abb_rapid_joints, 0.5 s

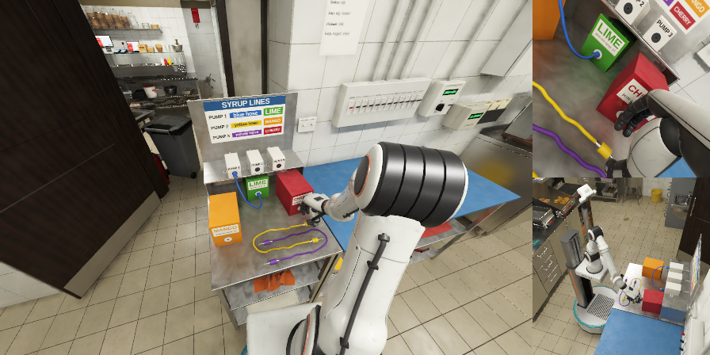R joints 27 16 132 96 25 -143, 553 -150 59, 9 -7 -99, 98 19 8, 54, tips 21 29 176, 34 104 178, 9 104 178, -14 57 94, -30 55 84. Torso joints 577. Base. Camera 26 144 794, 76 -10 -64, -14 -99 0
MoveAbsJ [27.4,15.8,132.1,96.3,24.7,-142.9], vmax, fine, tool0;
g_MoveTo 54.2;
Set_thumb [21.2,28.7,176.4];
Set_index [34.1,104.4,178.0];
Set_middle [8.5,104.0,178.2];
Set_ring [-14.1,57.3,93.7];
Set_little [-30.4,55.0,84.4];
Set_torso [577.2];
Set_base [0.0,0.0,0.0];

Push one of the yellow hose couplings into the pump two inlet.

MoveAbsJ [25.8,19.5,133.9,109.0,26.5,-157.2], vmax, fine, tool0;
g_MoveTo 28.4;
Set_thumb [21.3,41.6,176.4];
Set_index [34.1,90.5,178.1];
Set_middle [8.6,91.1,178.2];
Set_ring [-14.2,57.4,93.9];
Set_little [-30.0,54.9,84.3];
Set_base [-0.1,0.1,0.0];
